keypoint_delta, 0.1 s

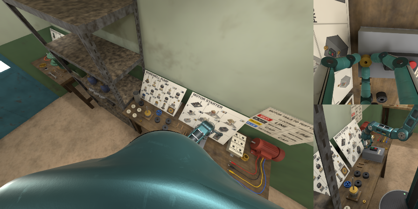R 351 825 238, 0 100 0, -87 0 -49, 24, tips 0 -21 151, 18 10 151, -16 9 151. Base. Camera 926, 0 85 52, 100 0 0

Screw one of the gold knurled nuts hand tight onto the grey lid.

R500500500508500504494500496t500495500i505503501m497502499 B500500500
